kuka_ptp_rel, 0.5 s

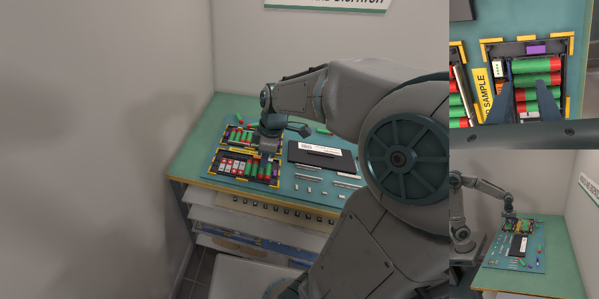R joints -42 3 -26 118 2 59 110, 419 112 58, 0 0 -100, -100 7 0, 28. Torso joints 302. Base. Camera 3 165 515, 69 13 -72, 18 -98 0

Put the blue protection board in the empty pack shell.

PTP_REL {A1 12.60, A2 8.46, A3 -6.81, A4 -10.13, A5 5.76, A6 3.51, A7 -22.20}
GRIP(21.6)
